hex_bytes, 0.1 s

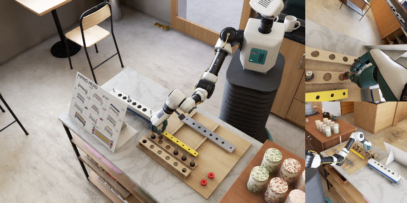R -34 1246 960, 0 100 0, -93 0 -37, 5, tips 15 34 124, 24 53 126, 6 54 125, -10 41 58, -21 40 53. Base. Camera 2160, -4 73 69, 100 6 0

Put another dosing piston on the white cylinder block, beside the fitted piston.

7CE80F7BB800800800FFF800800800800800800800800800800800800800800800800800800
